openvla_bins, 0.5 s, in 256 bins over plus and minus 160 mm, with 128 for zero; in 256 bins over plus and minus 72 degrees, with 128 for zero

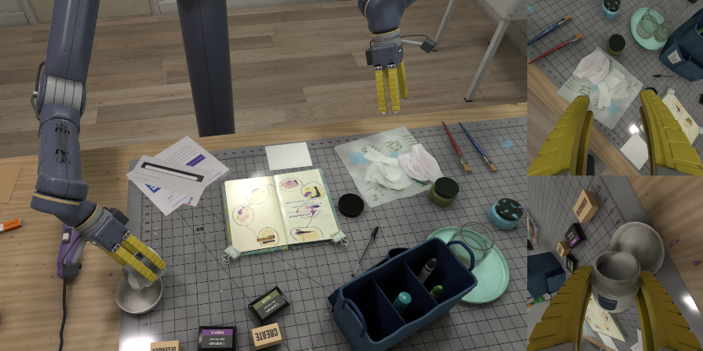R -247 197 888, 53 68 51, -67 -3 74, 68. L 323 -176 1031, 25 88 41, -44 48 -76, 76. Camera 891, 1 -62 -79

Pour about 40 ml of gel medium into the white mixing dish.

125 128 123 146 140 118 125 128 128 128 128 128 128 176
